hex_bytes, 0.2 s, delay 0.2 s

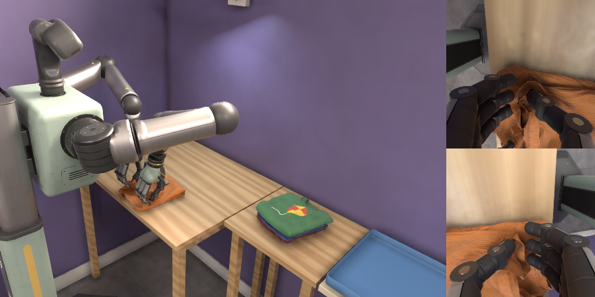R -238 748 1094, -17 98 -5, -71 -16 -69, 12, tips 0 -15 145, 23 14 146, 0 14 146, -23 14 146. L -336 738 1196, -6 98 -17, 72 16 67, 15, tips 0 17 145, 23 -15 147, 0 -15 147, -23 -15 147. Base. Camera 788, 3 43 90, 100 -6 0

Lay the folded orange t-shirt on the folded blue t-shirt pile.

7FC82F80F7E07ED801C0A8007B480080085F80080085780180084C8018037CD8108177FD7FFBFB8008438008007BC8008007B17FE8007BC800800800800
